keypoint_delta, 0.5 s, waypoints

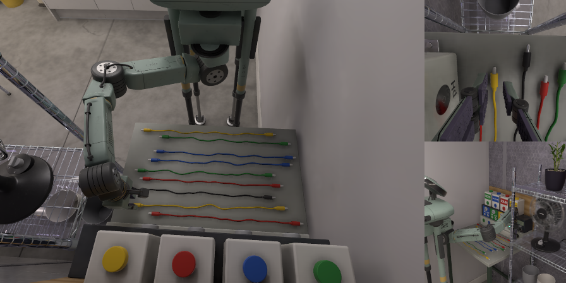R -281 735 155, -7 100 1, 4 -1 100, 22. Base. Camera 802, -2 89 45, 100 2 0

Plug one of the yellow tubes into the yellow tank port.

R519549498499500498498500498 B500500500
